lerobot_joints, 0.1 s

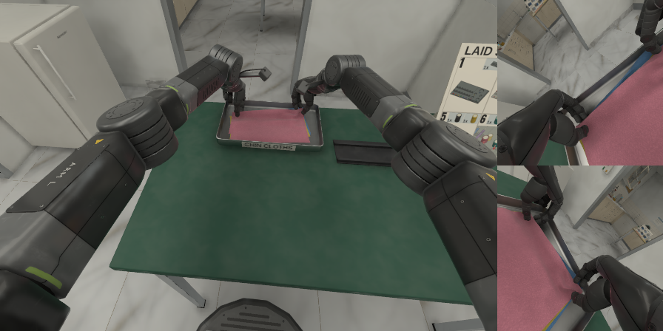R joints 80 9 -71 32 76 -48 -15, 731 -103 37, 7 -1 -100, 85 53 6, 15, tips 15 32 124, 24 62 125, 6 62 125, -10 40 66, -21 39 60. L joints 82 1 -75 23 61 -58 23, 718 107 21, -13 2 -99, -99 3 13, 10, tips 15 -34 124, 23 -59 125, 6 -60 126, -10 -40 66, -22 -39 59. Torso joints 282. Base. Head 6 49. Camera 96 7 516, 62 6 -78, 10 -100 -1
{"right_j1.pos": 80.1, "right_j2.pos": 9.5, "right_j3.pos": -70.9, "right_j4.pos": 32.0, "right_j5.pos": 75.8, "right_j6.pos": -48.0, "right_j7.pos": -14.9, "right_grip.pos": 16, "right_thumb_x.pos": 15.2, "right_thumb_y.pos": 32.0, "right_thumb_z.pos": 124.2, "right_index_x.pos": 23.7, "right_index_y.pos": 62.0, "right_index_z.pos": 125.3, "right_middle_x.pos": 6.2, "right_middle_y.pos": 62.0, "right_middle_z.pos": 125.2, "right_ring_x.pos": -10.1, "right_ring_y.pos": 40.2, "right_ring_z.pos": 65.8, "right_little_x.pos": -20.9, "right_little_y.pos": 39.1, "right_little_z.pos": 59.7, "left_j1.pos": 82.5, "left_j2.pos": 1.3, "left_j3.pos": -75.4, "left_j4.pos": 22.9, "left_j5.pos": 61.0, "left_j6.pos": -58.3, "left_j7.pos": 22.5, "left_grip.pos": 11, "left_thumb_x.pos": 15.1, "left_thumb_y.pos": -34.0, "left_thumb_z.pos": 124.0, "left_index_x.pos": 23.5, "left_index_y.pos": -58.9, "left_index_z.pos": 125.3, "left_middle_x.pos": 6.2, "left_middle_y.pos": -59.6, "left_middle_z.pos": 125.5, "left_ring_x.pos": -9.8, "left_ring_y.pos": -39.9, "left_ring_z.pos": 66.2, "left_little_x.pos": -21.5, "left_little_y.pos": -39.0, "left_little_z.pos": 59.4, "t1.pos": 282.1, "forward.pos": 0.0, "left.pos": 0.0, "turn_left.pos": 0.0, "pan.pos": 5.6, "tilt.pos": 48.7}

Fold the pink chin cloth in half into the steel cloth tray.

{"right_j1.pos": 80.1, "right_j2.pos": 9.5, "right_j3.pos": -70.9, "right_j4.pos": 32.0, "right_j5.pos": 75.8, "right_j6.pos": -48.0, "right_j7.pos": -14.9, "right_grip.pos": 6, "right_thumb_x.pos": 15.2, "right_thumb_y.pos": 37.0, "right_thumb_z.pos": 124.2, "right_index_x.pos": 23.7, "right_index_y.pos": 57.0, "right_index_z.pos": 125.3, "right_middle_x.pos": 6.2, "right_middle_y.pos": 57.0, "right_middle_z.pos": 125.2, "right_ring_x.pos": -10.2, "right_ring_y.pos": 40.2, "right_ring_z.pos": 65.8, "right_little_x.pos": -20.5, "right_little_y.pos": 39.1, "right_little_z.pos": 59.8, "left_j1.pos": 82.5, "left_j2.pos": 1.3, "left_j3.pos": -75.4, "left_j4.pos": 22.9, "left_j5.pos": 61.0, "left_j6.pos": -58.3, "left_j7.pos": 22.5, "left_grip.pos": 2, "left_thumb_x.pos": 15.1, "left_thumb_y.pos": -38.0, "left_thumb_z.pos": 124.0, "left_index_x.pos": 23.5, "left_index_y.pos": -53.9, "left_index_z.pos": 125.3, "left_middle_x.pos": 6.2, "left_middle_y.pos": -54.6, "left_middle_z.pos": 125.5, "left_ring_x.pos": -9.8, "left_ring_y.pos": -39.9, "left_ring_z.pos": 66.6, "left_little_x.pos": -21.0, "left_little_y.pos": -39.1, "left_little_z.pos": 60.2, "t1.pos": 282.1, "forward.pos": 0.1, "left.pos": 0.0, "turn_left.pos": 0.0, "pan.pos": 5.8, "tilt.pos": 48.6}
